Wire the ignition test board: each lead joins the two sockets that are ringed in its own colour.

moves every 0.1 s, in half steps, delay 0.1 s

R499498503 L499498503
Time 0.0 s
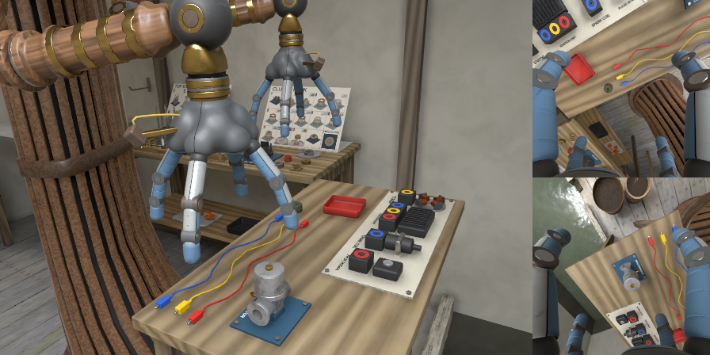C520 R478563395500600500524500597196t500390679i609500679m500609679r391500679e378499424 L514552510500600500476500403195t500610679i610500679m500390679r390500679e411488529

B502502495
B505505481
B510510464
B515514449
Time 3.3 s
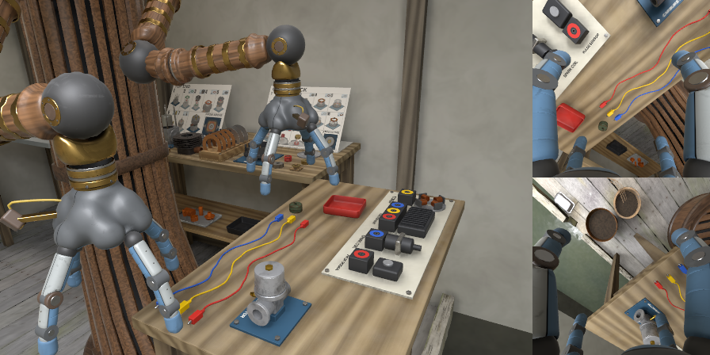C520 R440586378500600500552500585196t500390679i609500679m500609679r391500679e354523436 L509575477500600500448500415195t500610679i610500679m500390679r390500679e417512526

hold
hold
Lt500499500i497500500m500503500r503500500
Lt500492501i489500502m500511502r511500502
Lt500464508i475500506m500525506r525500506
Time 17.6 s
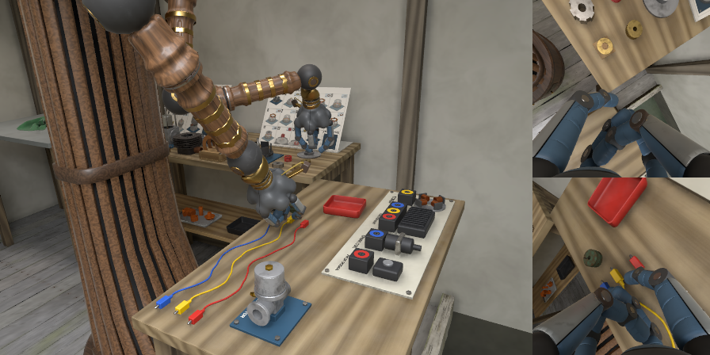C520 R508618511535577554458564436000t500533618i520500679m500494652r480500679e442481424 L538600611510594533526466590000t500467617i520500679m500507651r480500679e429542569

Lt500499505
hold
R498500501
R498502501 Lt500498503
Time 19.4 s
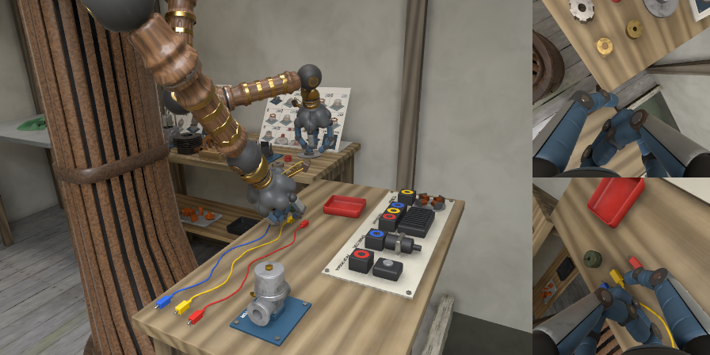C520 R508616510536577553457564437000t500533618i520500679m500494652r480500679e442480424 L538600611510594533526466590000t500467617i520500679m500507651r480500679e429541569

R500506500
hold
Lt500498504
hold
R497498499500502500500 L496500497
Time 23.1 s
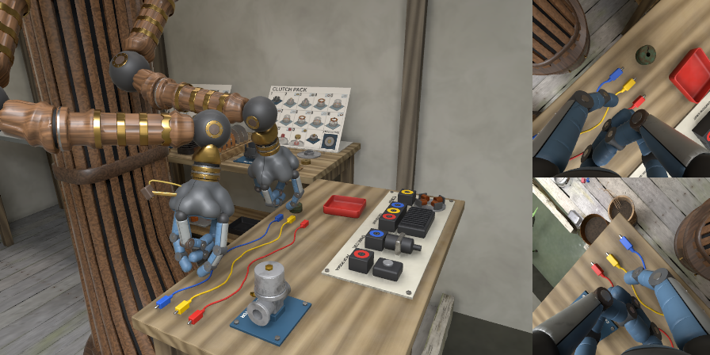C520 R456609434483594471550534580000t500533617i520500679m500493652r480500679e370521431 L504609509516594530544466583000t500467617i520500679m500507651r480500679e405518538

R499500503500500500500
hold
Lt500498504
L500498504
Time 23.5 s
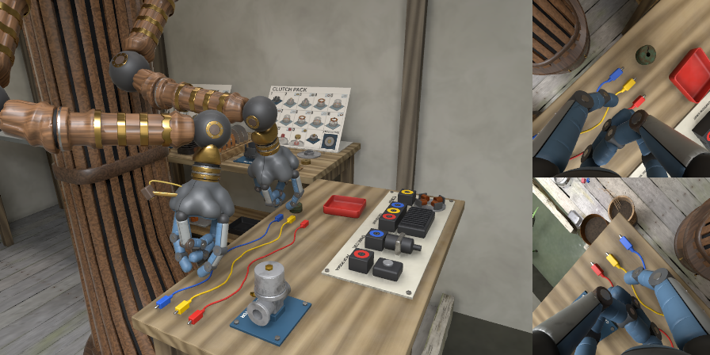C520 R456610434483594471550534580000t500533617i520500679m500493651r480500679e370521431 L504609509516594530544466583000t500467617i520500679m500507651r480500679e405518538

hold
Lt500499505
hold
hold
R496512493498500501500
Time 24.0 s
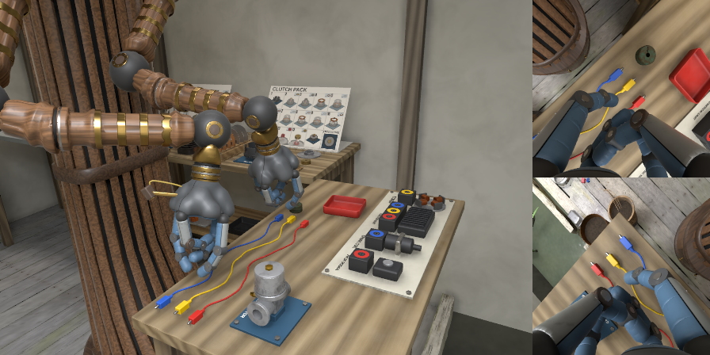C520 R456610434483594471550534580000t500533617i520500679m500493651r480500679e370521431 L504609509516594530544466583000t500467617i520500679m500507651r480500679e405518538

R493526486495500503500
R491530487488498508500 Lt500498504
R493528490481498512500
R494530492474498515500
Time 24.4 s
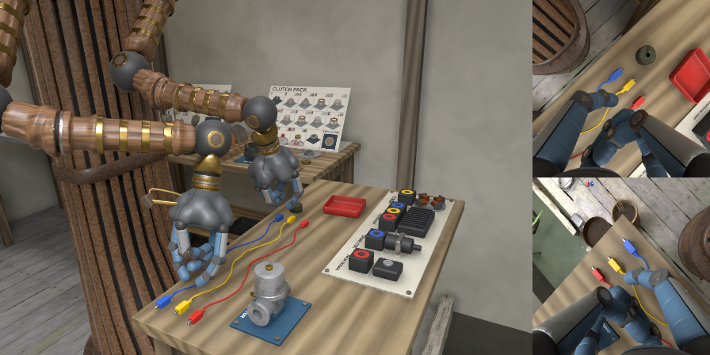C520 R455614431480592467548539579000t500533617i520500679m500493651r480500679e372522431 L504609509516594530544466583000t500467617i520500679m500507651r480500679e405518538

R495530494470498517500
R494528496472498516500 Lt500498505
R494526496478498513500t500502504
R496522497487498509500 Lt500499505
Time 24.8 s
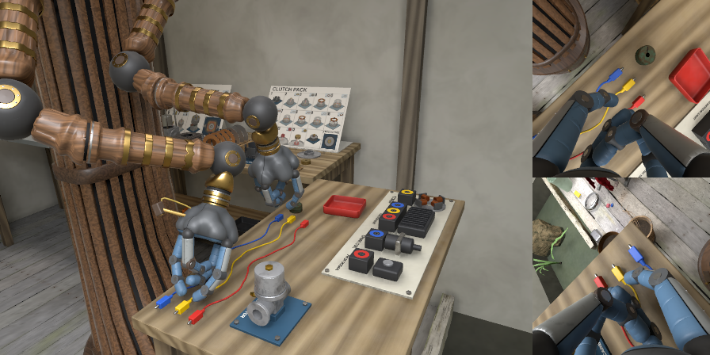C520 R454621428470581449541559569000t500533617i520500679m500493651r480500679e383524435 L504609509516594530544466583000t500467617i520500679m500507651r480500679e405518539

R497516499 Lt500499505
R498508501
R496504502r499502501
Ri501503501r498504502 Lt500498504
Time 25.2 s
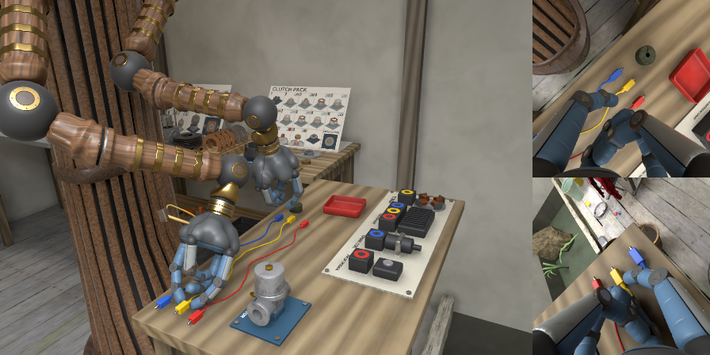C520 R453624427467576444538565566000t500533617i519498678m500493651r481498678e388526437 L504609509516594530544466583000t500467617i520500679m500507651r480500679e405518539

Rt500501505i502505502r497506502
Ri490504499r510505499
Ri480502488r521503487 Lt500499505
Rt500502504r520502487
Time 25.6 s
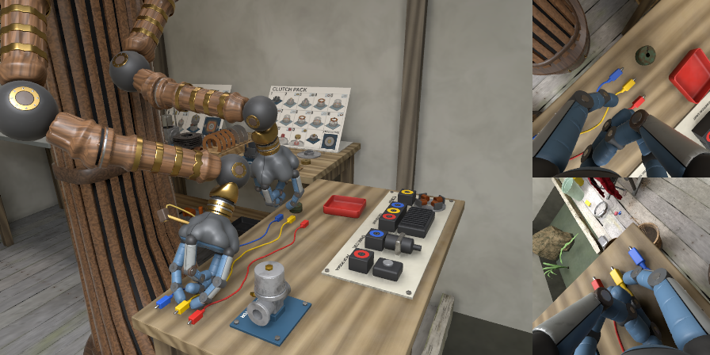C520 R453624427467576444538565566000t500533617i518499679m500493651r482499679e387526437 L504609509516594530544466583000t500467617i520500679m500507651r480500679e405518538

Ri487503491r513503490
Ri489502492r512501491
hold
Rr512501492 Lt500498504
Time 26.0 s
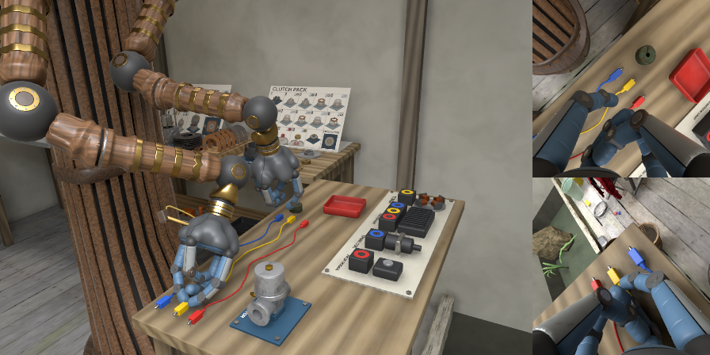C520 R453625427467576444538565566000t500533617i510500674m500493651r490500674e387526437 L504609509516594530544466583000t500467617i520500679m500507651r480500679e405518538

Rt500501505
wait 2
Lt500498505
hold
Lt500499505
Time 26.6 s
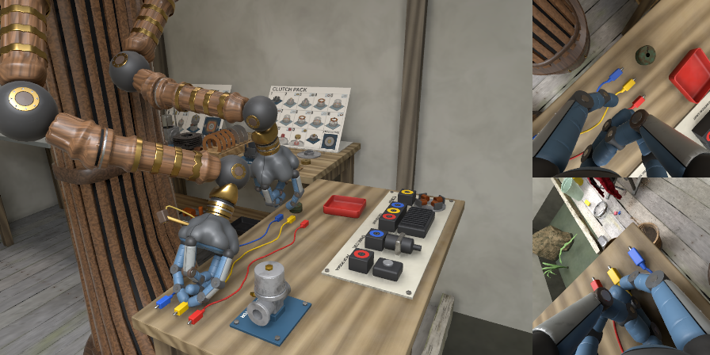C520 R453625427467576444538565566000t500533617i510500674m500493651r490500674e387526437 L504609509516594530544466583000t500467617i520500679m500507651r480500679e405518538

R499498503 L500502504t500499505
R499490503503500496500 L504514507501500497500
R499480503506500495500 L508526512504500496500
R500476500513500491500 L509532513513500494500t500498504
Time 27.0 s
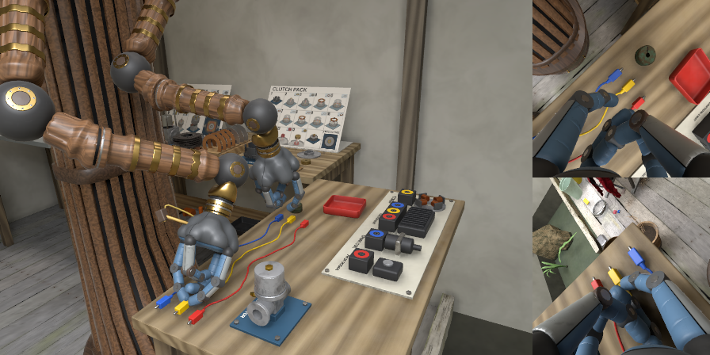C520 R453623427469578446539563567000t500533617i510501674m500493651r490501674e386525436 L505611510517594531544465583000t500467617i520500679m500507651r480500679e405519539

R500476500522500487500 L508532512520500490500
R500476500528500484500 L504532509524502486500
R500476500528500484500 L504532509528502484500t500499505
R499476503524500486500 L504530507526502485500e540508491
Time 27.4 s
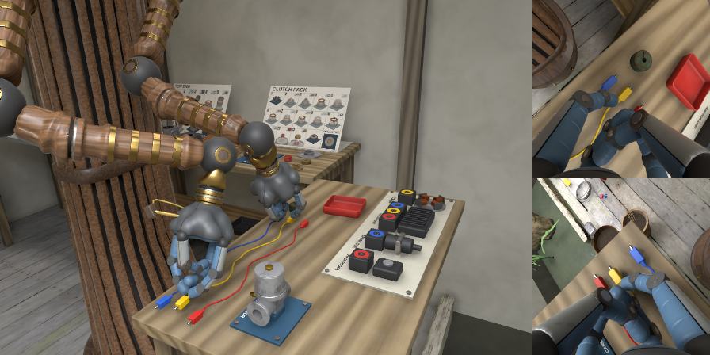C520 R453619428477589460545546577000t500533617i510502674m500493651r490501674e376522432 L507618513524586546541448575000t500467617i520500679m500507651r480500679e411522541

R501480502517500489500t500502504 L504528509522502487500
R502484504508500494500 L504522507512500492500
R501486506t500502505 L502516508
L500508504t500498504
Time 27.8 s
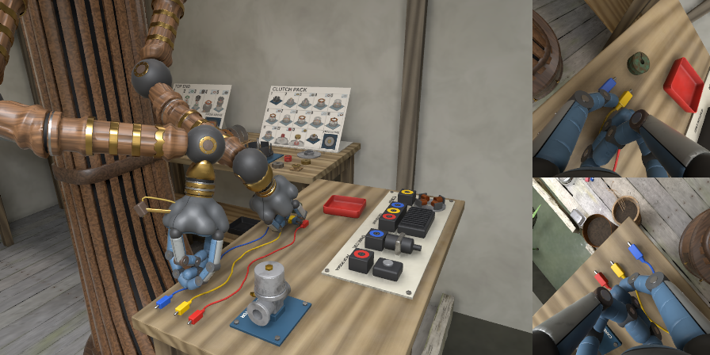C520 R454615428483594470547535581000t500533617i508502672m500493651r493501672e368520429 L508624514531576557536435567000t500467617i520500679m500508651r480500679e418524540

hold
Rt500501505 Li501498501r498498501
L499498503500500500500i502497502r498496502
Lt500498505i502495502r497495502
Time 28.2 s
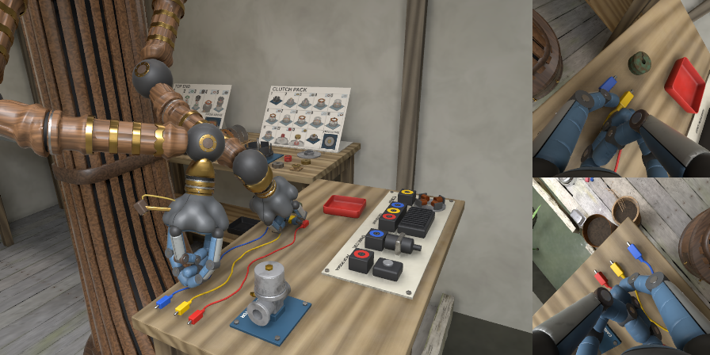C520 R454615429483594469547535581000t500533617i508502672m500493651r493501672e368520429 L508624514531576557536435567000t500467617i519501678m500507651r481501679e419524540

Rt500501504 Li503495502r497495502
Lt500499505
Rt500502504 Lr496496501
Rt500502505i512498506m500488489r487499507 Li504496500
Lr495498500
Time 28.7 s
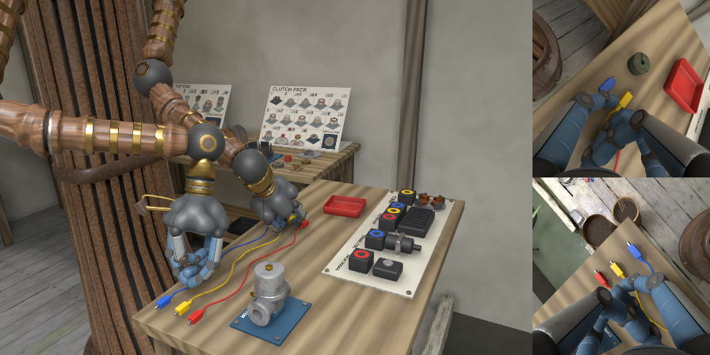C520 R454615429483594469547535581000t500533617i508502672m500492651r493501672e368520429 L508624514531576557536435567000t500467617i519499679m500507651r481499679e419524540

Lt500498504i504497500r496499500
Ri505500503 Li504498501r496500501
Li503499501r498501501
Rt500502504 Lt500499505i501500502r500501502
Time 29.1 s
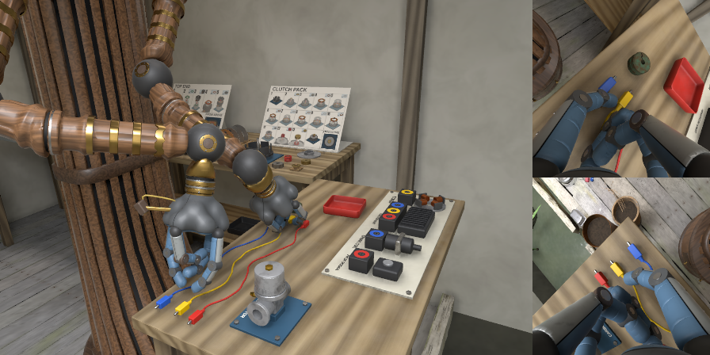C520 R454615429483594469547535581000t500533617i519500678m500493651r481500679e368520429 L508624514531576557536435567000t500467617i521499678m500507651r479499678e419524540

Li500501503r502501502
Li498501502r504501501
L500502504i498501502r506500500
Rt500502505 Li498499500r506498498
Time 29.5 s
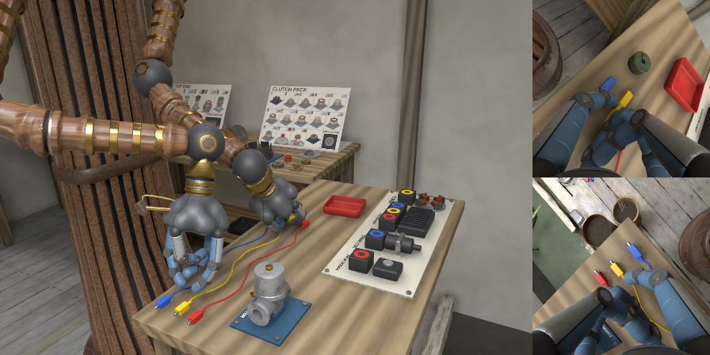C520 R454615429483594469547535581000t500533617i520500679m500492651r480500679e368520429 L508624514531576557536435567000t500467617i520501680m500508651r479501681e419524540

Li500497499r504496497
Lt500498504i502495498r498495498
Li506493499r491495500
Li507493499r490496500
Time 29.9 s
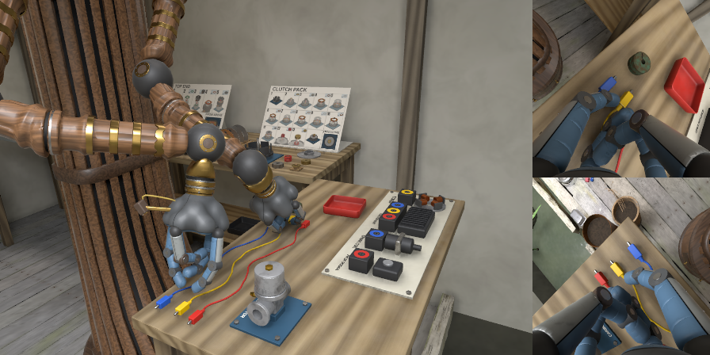C520 R454615429483594469547535581000t500533617i520500679m500493651r480500679e368520429 L508624514531576557536435567000t500467617i518501679m500508651r485499678e419524540

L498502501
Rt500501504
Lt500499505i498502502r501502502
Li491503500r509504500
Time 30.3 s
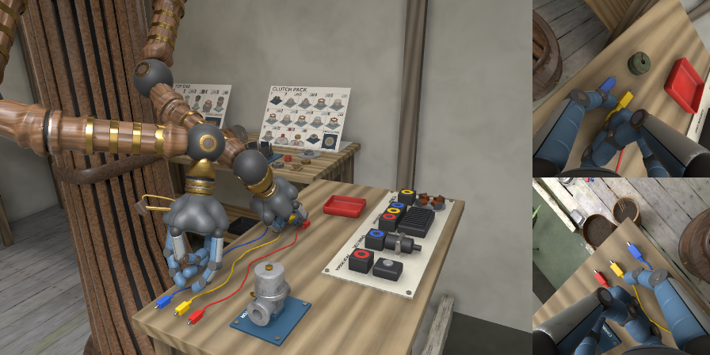C520 R454615429483594469547535581000t500533617i520500679m500493651r480500679e368520429 L508624514531576557536435567000t500467616i522498677m500508651r478498676e419524540

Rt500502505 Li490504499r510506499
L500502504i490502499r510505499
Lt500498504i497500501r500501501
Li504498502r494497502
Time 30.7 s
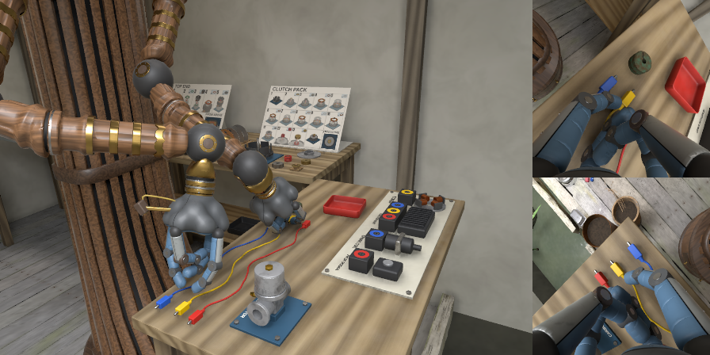C520 R454615429483594469547535581000t500533617i520500679m500492651r480500679e368520429 L508624514531576557536435567000t500467617i513502677m500508651r487503677e419525540

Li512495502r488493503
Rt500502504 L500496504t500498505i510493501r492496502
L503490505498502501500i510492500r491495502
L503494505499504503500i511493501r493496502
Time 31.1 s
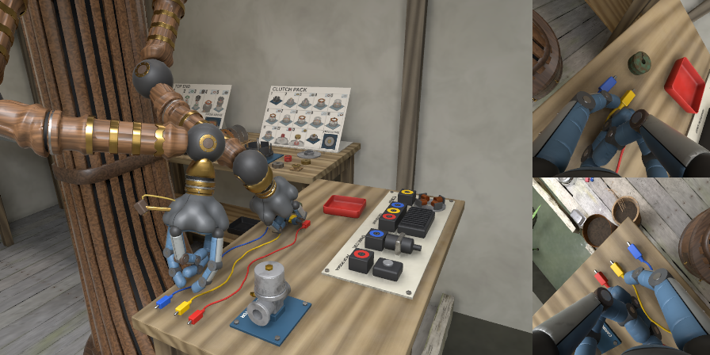C520 R454615429483594469547535581000t500533617i520500679m500492651r480500679e368520429 L508624514531576557536435567000t500467617i518500678m500508651r480500679e419524540

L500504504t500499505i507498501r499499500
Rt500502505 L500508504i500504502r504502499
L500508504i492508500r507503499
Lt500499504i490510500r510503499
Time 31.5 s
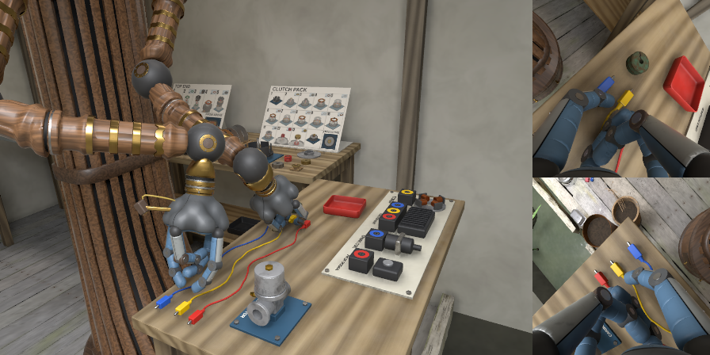C520 R454615429483594469547535581000t500533617i520500679m500492651r480500679e368520429 L509624514531577556538436567000t500467617i524497678m500507651r477499679e418525540

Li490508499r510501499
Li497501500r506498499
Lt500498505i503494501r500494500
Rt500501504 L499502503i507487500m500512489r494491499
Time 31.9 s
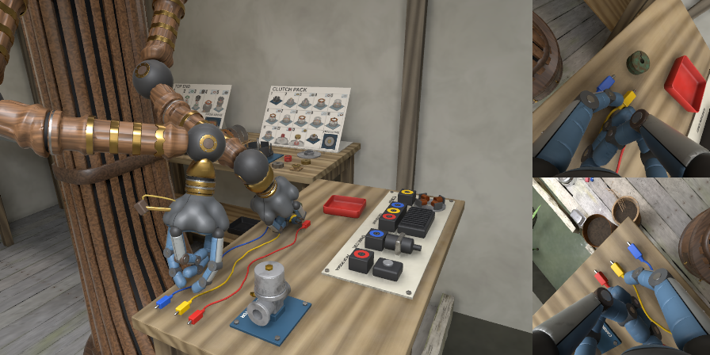C520 R454615429483594469547535581000t500533617i520500679m500493651r480500679e368520429 L509624515531577556538436567000t500468617i515507679m500508651r486504679e419525541

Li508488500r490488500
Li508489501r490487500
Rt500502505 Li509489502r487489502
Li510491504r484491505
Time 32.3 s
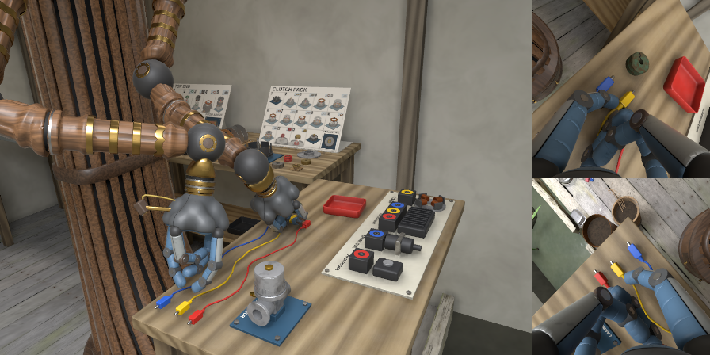C520 R454615429483594469547535581000t500532617i520500679m500492651r480500679e368520429 L509624515531576556538435567000t500467617i519499677m500508651r483498676e419525541

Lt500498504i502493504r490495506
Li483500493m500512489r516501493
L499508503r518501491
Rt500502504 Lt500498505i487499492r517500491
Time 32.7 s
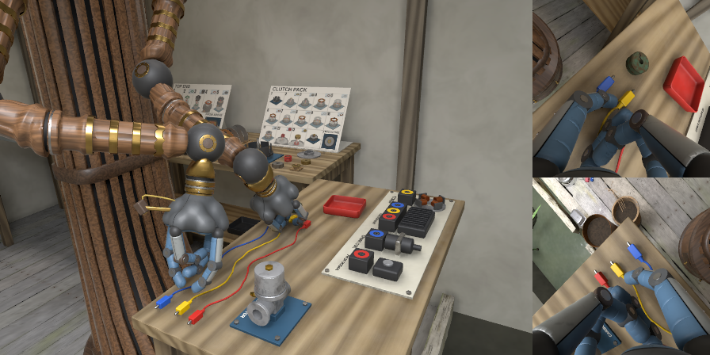C520 R454615429483594469547535581000t500533617i520500679m500492651r480500679e368520429 L509624514531576556538436567000t500467617i518498678m500508651r480497677e419525540

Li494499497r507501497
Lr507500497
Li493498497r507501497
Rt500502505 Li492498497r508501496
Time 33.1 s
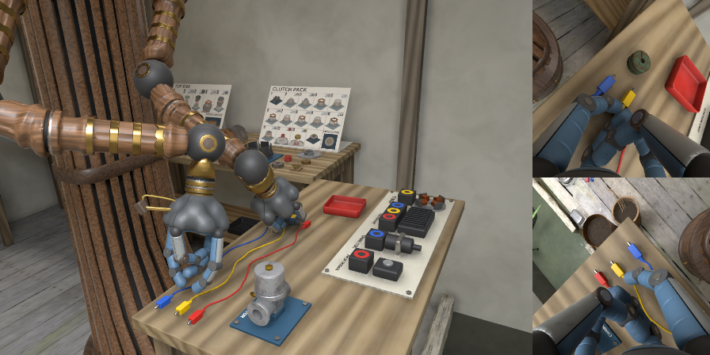C520 R454615429483594469547535581000t500533617i520500679m500492651r480500679e368520429 L509625514531577556538436567000t500467617i510499674m500508651r491498672e419525540

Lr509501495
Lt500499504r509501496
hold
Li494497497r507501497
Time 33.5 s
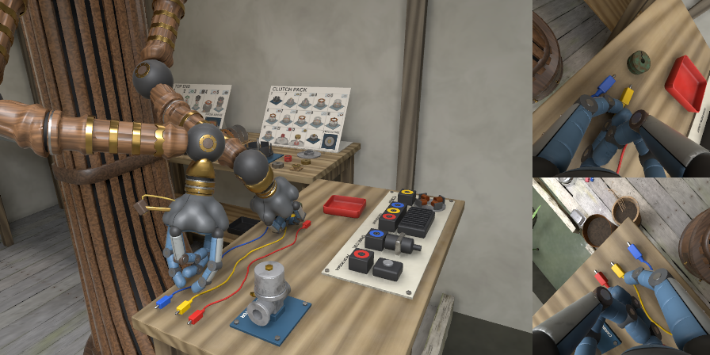C520 R454615429483594469547535581000t500533617i520500679m500492651r480500679e368520429 L509624514531577556538436567000t500467617i509499675m500508651r493498672e419525540

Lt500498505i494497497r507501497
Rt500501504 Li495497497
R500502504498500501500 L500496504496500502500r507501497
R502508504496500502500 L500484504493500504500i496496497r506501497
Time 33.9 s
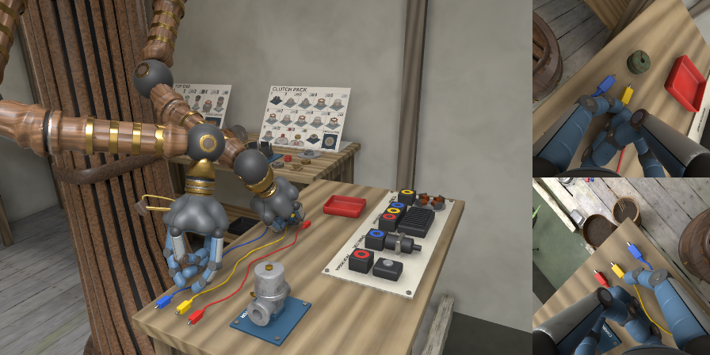C520 R454615429483594469547535581000t500533617i520500679m500492651r480500679e368520429 L509624514531577556538436567000t500467616i509499675m500508651r494498673e419525540

R502512504489500505500t500502505 L500476504487500509500i494497497r506502498
R502514504483500511500 L500476504480500514500i493498497
R502518504478500513500 L500476504478500518500t500498504r506502497e479484488
R502518504472500516500 L499478503476500519500i488501494r513500492
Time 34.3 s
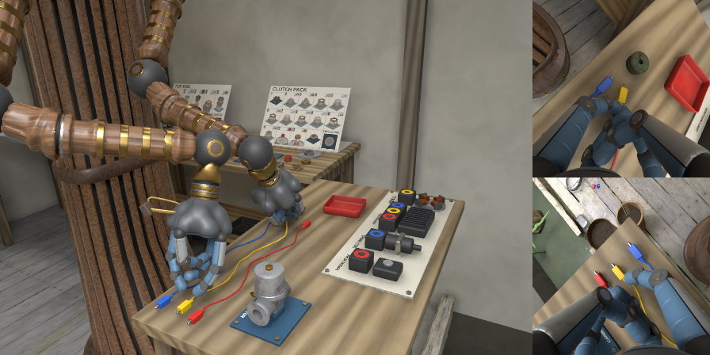C520 R454618429479590463545543578000t500533616i520500679m500492651r480500679e373522431 L509621515526584548542445573000t500468617i508496675m500508651r495499674e414524542

R500518504474500515500 L498480501478500518500
R499518503478500513500t500502504 L498482501483500515500t500498505
R498518501485500510500 L497482499491500509500
R498516501493500504500 L497486499
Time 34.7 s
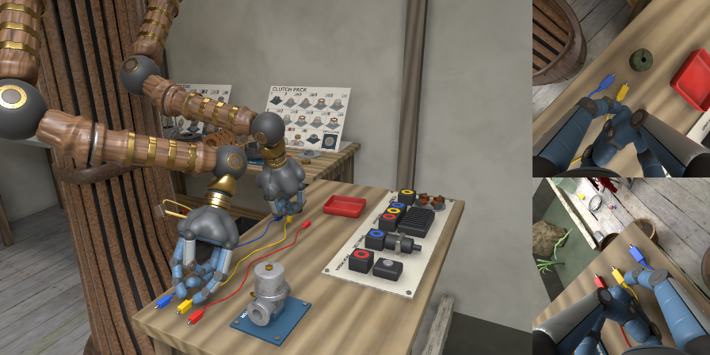C520 R454622428469579447540561568000t500533617i520500679m500492651r480500679e385525435 L508617514514593533548464580000t500467617i509496676m500508651r495500674e410521539

R498510501 L497492499
R496504502t500502505
Ri501501500 L499498503
Ri502502501r499502501 Lt500499504
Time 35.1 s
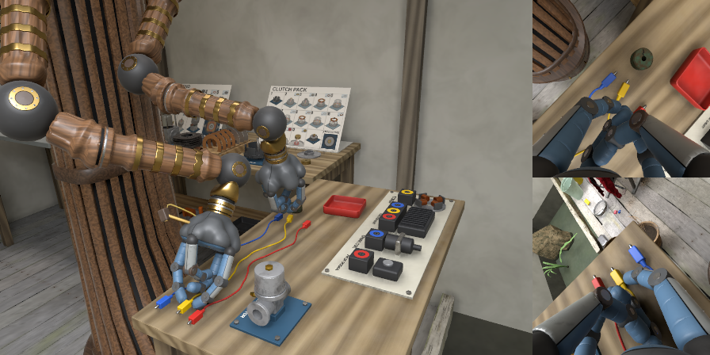C520 R454624428468577445539564566000t500533617i519499679m500492651r480499679e387526437 L508615513513594532549465580000t500467617i509496676m500508651r495500674e410520538

Ri503503501r499503501
R499498503500498500500i504504502r499505501
R498494505i505505502r498506501 Lt500498505
R499498507501498502500t500501504
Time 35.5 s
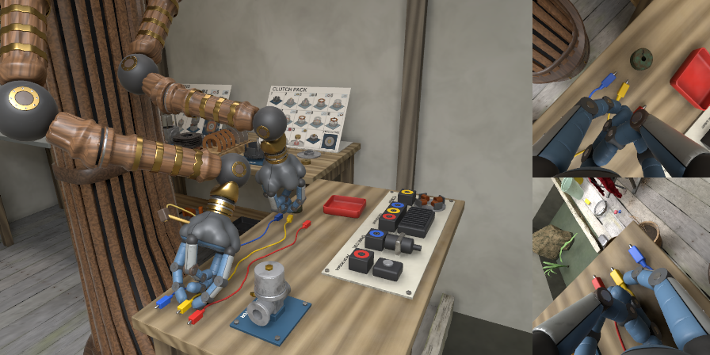C520 R454624428468577444538564566000t500533617i519500679m500492651r481500679e387526437 L508615513513594533549465580000t500468617i509496676m500508651r495500674e410520538

R499506507
R498510505
Rt500502505i497498499r500498499
Ri496498499
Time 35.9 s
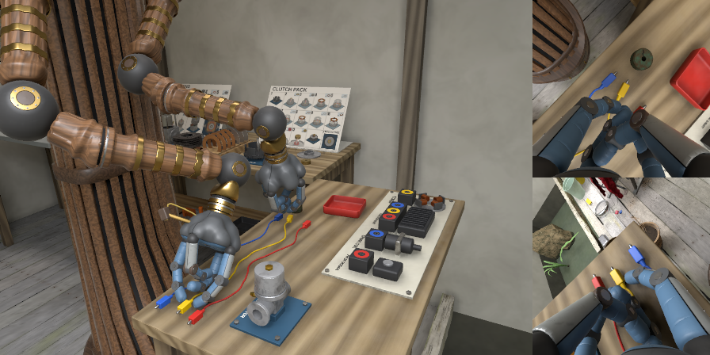C520 R454624428468576444537565566000t500532617i521500679m500492651r480500679e388526437 L508615513513594533549465580000t500468617i509496676m500508651r495500674e410520538

Ri495499499r501499500 Lt500498504
Ri495502500r503502501
Ri481503489r518503490
Ri480503487r517503490 Lt500498505
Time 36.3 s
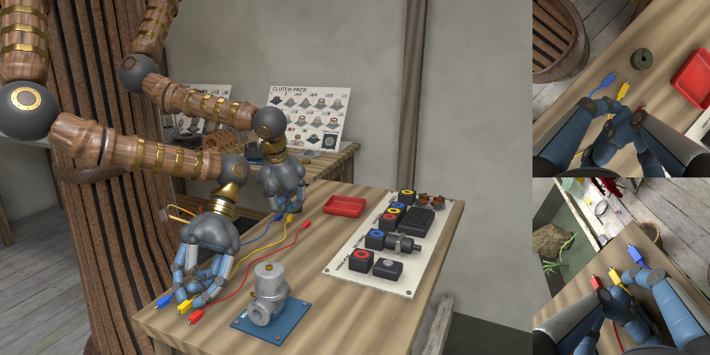C520 R454624428468576444537565567000t500532617i517497678m500492651r482497678e388526437 L508615513513594533549465580000t500467617i509496676m500508651r495500674e410520538

Rt500502504i485502490r513503492
hold
Ri492499495r510503495
Rt500502505
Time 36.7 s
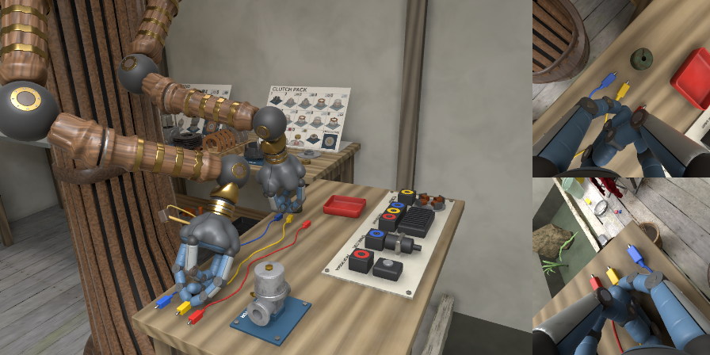C520 R454625428468576444537564567000t500533617i508499673m500492651r488498675e388526437 L508615513513594533549465580000t500467616i509496676m500508651r495500674e410520538

Rr508502496
Lt500498504
hold
hold
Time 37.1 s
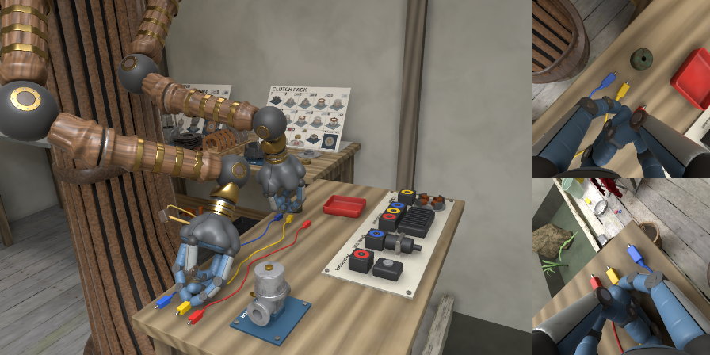C520 R454625428468577444537564567000t500533617i509499673m500492651r488498675e388526437 L508615513513594533549465580000t500467617i509496676m500508651r495500674e410520538

Ri493500497r508502497 Lt500498505
Rt500501504i481501486r520502486
Ri481501485
hold
Rt500502505
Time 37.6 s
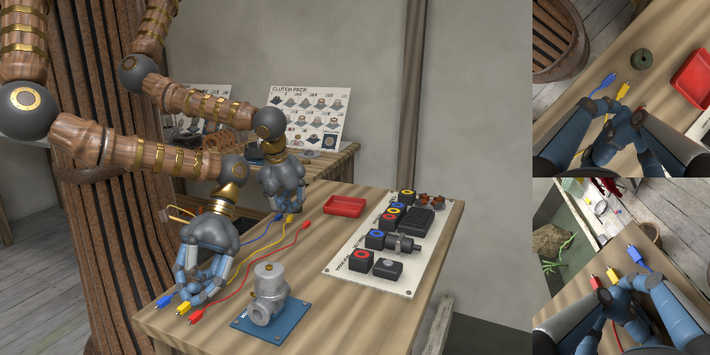C520 R454625428468577444537564567000t500532617i508499674m500492651r488498675e388526437 L508615513513594533549465580000t500467617i509496676m500508651r495500674e410520538

hold
Lt500499504
hold
hold
Lt500498505
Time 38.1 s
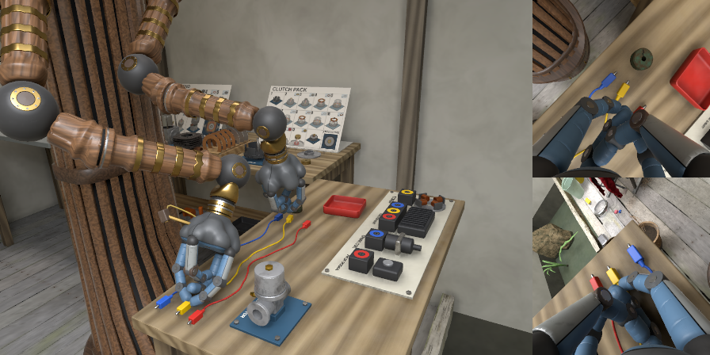C520 R454625428468577444537564567000t500532617i509499674m500492651r488498675e388526437 L508615513513594533549465580000t500468616i509496676m500508651r495500674e410520538

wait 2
R503482505 L499482503
R505462511 L498464501
R513446518499500498500 L504448503498498501500e491482482
R521434525500502496500 L510438506496496500500t500498504e492480479
